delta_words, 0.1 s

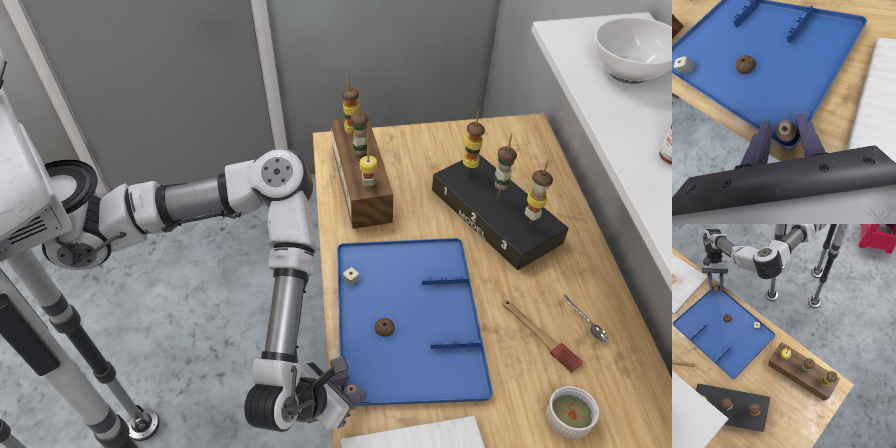R -25 1016 514, 52 71 48, 68 0 -74, 36. Base. Camera 1044, -4 74 67, 100 5 0

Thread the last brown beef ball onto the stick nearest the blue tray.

R left 1 tipaway 0 close 3 B500500500
